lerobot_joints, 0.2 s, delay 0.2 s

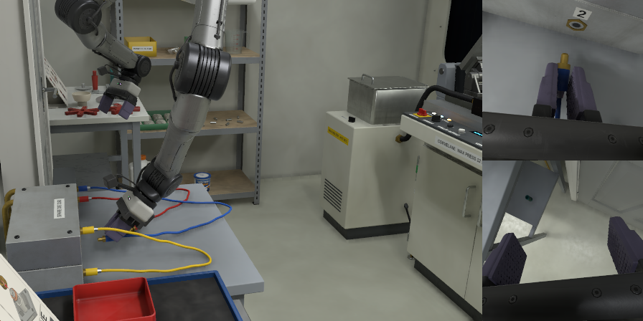R joints 61 -18 147 118 163 96 -171, 245 -277 195, 50 32 -81, 54 -84 0, 94. L joints 22 46 -99 82 -39 -49 -50, 316 332 54, 70 5 -71, 7 -100 0, 14. Torso joints 743. Base. Camera 424 1609 666, -30 -90 -32, -95 30 3
{"right_j1.pos": 61.0, "right_j2.pos": -17.6, "right_j3.pos": 147.0, "right_j4.pos": 118.3, "right_j5.pos": 162.6, "right_j6.pos": 95.6, "right_j7.pos": -170.6, "right_grip.pos": 100, "left_j1.pos": 21.9, "left_j2.pos": 46.2, "left_j3.pos": -99.5, "left_j4.pos": 81.6, "left_j5.pos": -39.4, "left_j6.pos": -49.3, "left_j7.pos": -50.1, "left_grip.pos": 15, "t1.pos": 742.7, "forward.pos": 0.0, "left.pos": 0.0, "turn_left.pos": 0.0}

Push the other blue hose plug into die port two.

{"right_j1.pos": 61.0, "right_j2.pos": -17.6, "right_j3.pos": 147.0, "right_j4.pos": 118.3, "right_j5.pos": 162.6, "right_j6.pos": 95.6, "right_j7.pos": -170.6, "right_grip.pos": 100, "left_j1.pos": 24.1, "left_j2.pos": 44.9, "left_j3.pos": -99.8, "left_j4.pos": 77.9, "left_j5.pos": -41.0, "left_j6.pos": -43.6, "left_j7.pos": -50.9, "left_grip.pos": 0, "t1.pos": 742.7, "forward.pos": 0.0, "left.pos": 0.0, "turn_left.pos": 0.0}
